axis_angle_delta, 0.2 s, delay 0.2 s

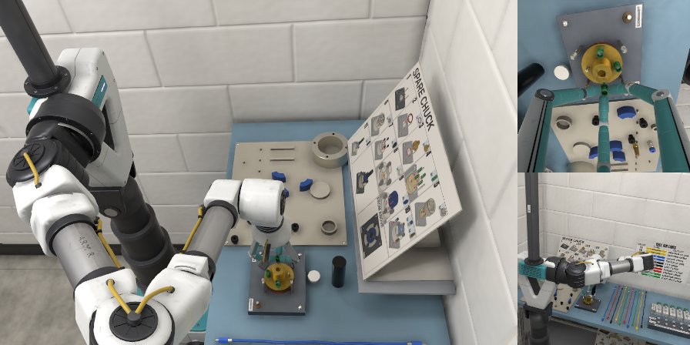R 405 -148 78, 3 18 -98, -79 60 9, 8, tips 0 -11 199, 12 7 199, -6 4 197. Base. Camera 482 -727 1073, -10 64 -76, 99 5 -9

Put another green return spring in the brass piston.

position: 0.1 0.0 -0.8; rotation: -0.98 0.18 0.00 4.8; gripper: 0.0; thumb: 0.0 0.4 -0.1; index: -0.5 -0.4 -0.2; middle: 0.2 -0.1 0.0
base: 0.0 0.0 0.0
